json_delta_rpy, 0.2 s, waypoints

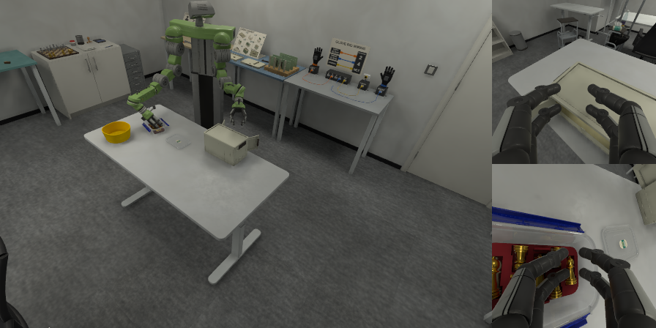R 556 -160 45, -9 64 -77, 54 68 50, 15, tips 18 -16 147, 18 15 147, -18 16 147, -18 -15 146. L 597 475 233, 82 20 -53, 23 -97 0, 40, tips 18 28 147, 18 -28 147, -18 -28 147, -18 28 147. Base. Camera 2147 843 1202, -75 -14 -64, -23 97 6

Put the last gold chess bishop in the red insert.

{"right": {"position": {"x": -1.0, "y": -0.4, "z": 9.9}, "rotation": {"roll": 0.1, "pitch": 0.1, "yaw": 0.0}, "grip": 0.13, "thumb": {"thumb_x": 0.0, "thumb_y": -1.1, "thumb_z": 0.0}, "index": {"index_x": 0.0, "index_y": 1.6, "index_z": 0.0}, "middle": {"middle_x": 0.0, "middle_y": 1.6, "middle_z": 0.0}, "ring": {"ring_x": 0.0, "ring_y": -8.3, "ring_z": 2.6}}, "left": {"position": {"x": 0.5, "y": -0.2, "z": -0.1}, "thumb": {"thumb_x": 0.0, "thumb_y": -0.3, "thumb_z": 0.0}, "index": {"index_x": 0.0, "index_y": -0.1, "index_z": -0.1}, "middle": {"middle_x": 0.0, "middle_y": 0.3, "middle_z": -0.1}, "ring": {"ring_x": 0.0, "ring_y": 0.1, "ring_z": -0.1}}, "base": {"forward": 0.0, "left": -0.1, "turn_left": 0.0}}
